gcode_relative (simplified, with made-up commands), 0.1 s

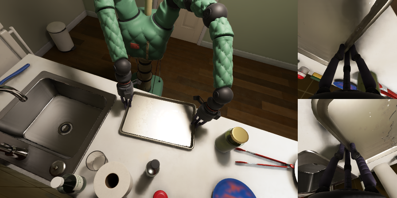R 660 45 929, 26 10 -96, -2 99 10, 18. L 681 434 928, 16 -15 -98, -85 48 -21, 18. Camera 1043 216 1667, -52 -7 -85, -22 97 5

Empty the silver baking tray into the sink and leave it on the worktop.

T1 G91 G1 X1.5 Y-2.2 Z6.2 A1.3 B0.8 C-0.1 S0.0
T2 G91 G1 X1.5 Y-3.2 Z16.0 A1.5 B0.8 C0.0 S0.1
